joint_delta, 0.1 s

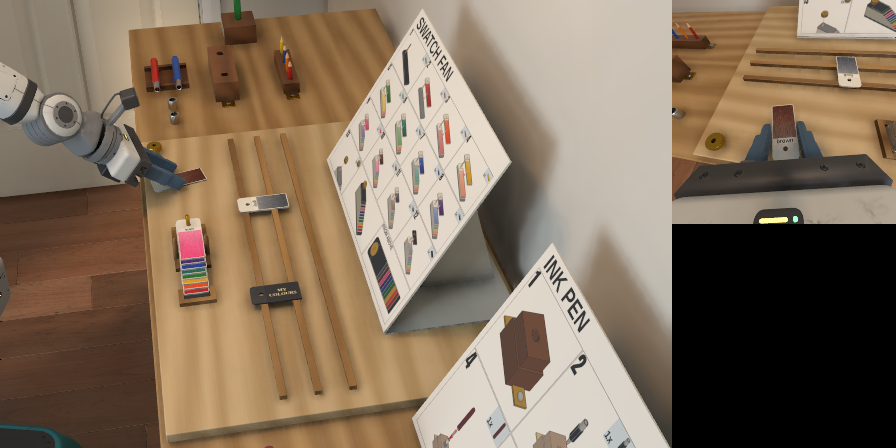R joints -23 -5 139 132 5 44, 478 198 31, 66 36 -66, 48 -88 0, 35. Torso joints 300. Camera 861 -1154 1003, -7 79 -61, 100 9 0

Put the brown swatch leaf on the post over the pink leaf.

R497499499501497502490
